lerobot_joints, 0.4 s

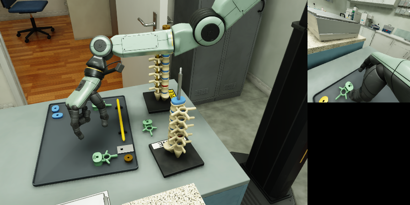R joints 14 39 47 40 -68 -41, 762 -8 137, -11 32 -94, 92 40 3, 45, tips 19 12 149, 20 100 150, 8 52 90, -14 48 80. Torso joints 763. Base. Camera 766 610 686, -26 -75 -60, -95 32 0
{"j1.pos": 13.8, "j2.pos": 38.5, "j3.pos": 47.5, "j4.pos": 40.1, "j5.pos": -67.6, "j6.pos": -40.6, "grip.pos": 39, "thumb_x.pos": 19.2, "thumb_y.pos": 11.8, "thumb_z.pos": 148.7, "index_x.pos": 19.5, "index_y.pos": 99.7, "index_z.pos": 150.1, "middle_x.pos": 8.0, "middle_y.pos": 52.1, "middle_z.pos": 89.8, "ring_x.pos": -13.6, "ring_y.pos": 48.5, "ring_z.pos": 80.2, "t1.pos": 762.7, "forward.pos": 0.0, "left.pos": 0.0, "turn_left.pos": 0.0}

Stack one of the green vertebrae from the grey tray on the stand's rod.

{"j1.pos": 13.8, "j2.pos": 38.1, "j3.pos": 49.1, "j4.pos": 39.8, "j5.pos": -68.4, "j6.pos": -39.7, "grip.pos": 39, "thumb_x.pos": 19.5, "thumb_y.pos": 11.3, "thumb_z.pos": 148.7, "index_x.pos": 19.3, "index_y.pos": 100.1, "index_z.pos": 150.1, "middle_x.pos": 8.0, "middle_y.pos": 52.2, "middle_z.pos": 90.1, "ring_x.pos": -13.6, "ring_y.pos": 48.5, "ring_z.pos": 80.5, "t1.pos": 722.4, "forward.pos": 0.0, "left.pos": 0.0, "turn_left.pos": 0.0}
